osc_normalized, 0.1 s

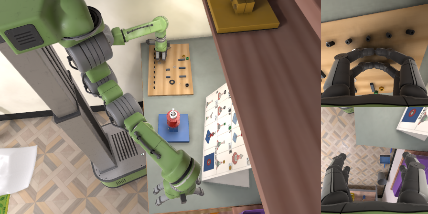R 191 -622 262, 0 0 -100, 98 -18 0, 126, tips 18 -74 147, 18 74 147, -18 74 147, -18 -74 147. L 457 190 12, 0 0 -100, 53 85 0, 1, tips 19 9 131, 18 -8 131, -18 -7 131, -18 6 131. Base. Camera 110 -768 1062, 16 51 -85, 92 -38 -5

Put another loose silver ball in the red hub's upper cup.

[0.000, 0.000, 0.000, 0.000, 0.000, 0.000, -1.00, 0.000, 0.000, 0.000, 0.000, 0.000, 0.000, 0.000, 0.000, 0.000, 0.000, 0.000, 0.000, 0.000, 0.000, 0.000, 0.000, 0.000, 0.000, 1.00, 0.000, -0.008, -0.008, 0.000, 0.007, -0.003, 0.000, 0.009, -0.001, 0.000, -0.007, -0.002, 0.000, 0.000, 0.000]
